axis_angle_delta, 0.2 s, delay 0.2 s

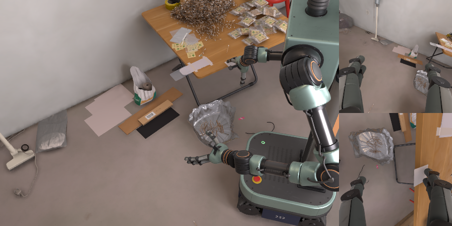R 348 -349 530, 34 -37 -86, 58 -64 50, 126, tips 0 -75 146, 12 70 148, -12 70 148. L 400 253 637, 84 -39 -38, -34 -92 18, 126, tips 0 75 145, 12 -74 147, -12 -74 147. Camera 146 1086 1853, 27 -61 -75, -95 -29 -10

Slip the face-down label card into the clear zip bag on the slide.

right position: 0.0 0.0 0.4; rotation: 0.54 0.62 0.56 0.1; thumb: 0.0 0.0 0.0; index: 0.0 0.3 -0.1; middle: 0.0 0.3 -0.1
left position: 0.0 0.0 0.0
